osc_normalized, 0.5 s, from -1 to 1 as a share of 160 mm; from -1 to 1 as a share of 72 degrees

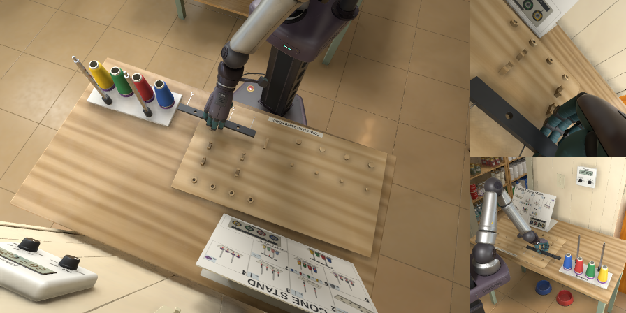R 466 64 53, 6 -12 -99, 92 40 0, 19, tips 16 28 124, 21 62 125, 4 62 125, -12 61 122, -28 58 109. Base. Camera 764 361 871, -27 -20 -94, -65 76 2

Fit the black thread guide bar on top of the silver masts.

[0.055, -0.283, 0.628, 0.008, -0.001, 0.008, 0.91, -0.006, 0.005, 0.003, 0.000, 0.000, 0.000, 0.000, 0.000, 0.000, 0.000, 0.000, 0.000, 0.000, 0.000, 0.000, 0.000, 0.000, 0.000]
